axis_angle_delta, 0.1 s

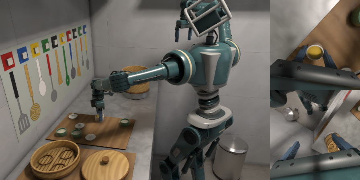R 277 -79 451, 0 0 -100, 0 100 0, 110. L 370 510 35, 0 0 -100, -96 28 0, 53. Base. Camera -636 999 711, 73 -55 -41, -60 -80 1

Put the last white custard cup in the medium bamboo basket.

right position: 0.0 0.0 0.0
left position: 0.0 -0.2 0.9; rotation: -0.43 0.79 -0.44 0.1; gripper: 4.6
base: 0.0 0.0 0.0
